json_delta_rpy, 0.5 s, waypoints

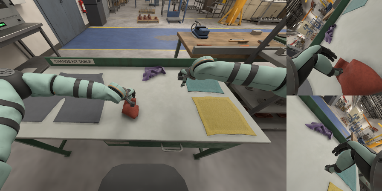R 579 -225 367, 9 0 -100, 100 0 9, 44, tips 12 11 104, 18 68 105, 3 68 105. L 509 72 284, 7 -3 -100, -94 32 -7, 35, tips 13 -16 104, 18 -63 105, 3 -63 105. Base. Head 0 42. Camera 142 0 749, 65 0 -76, 0 -100 0

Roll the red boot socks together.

{"right": {"position": {"x": 0.2, "y": -0.1, "z": -0.3}, "thumb": {"thumb_x": 0.1, "thumb_y": -0.3, "thumb_z": 0.0}, "index": {"index_x": 0.0, "index_y": 0.2, "index_z": 0.0}, "middle": {"middle_x": 0.0, "middle_y": -0.6, "middle_z": 0.0}}, "left": {"position": {"x": 0.4, "y": 0.3, "z": 3.7}, "rotation": {"roll": -0.1, "pitch": -0.9, "yaw": -1.2}, "thumb": {"thumb_x": -0.2, "thumb_y": 0.1, "thumb_z": 0.0}, "index": {"index_x": 0.0, "index_y": 0.1, "index_z": 0.0}, "middle": {"middle_x": -0.1, "middle_y": -0.6, "middle_z": 0.0}}, "base": {"forward": 0.0, "left": -0.1, "turn_left": 0.0}, "head": {"pan": -0.2, "tilt": 0.0}}
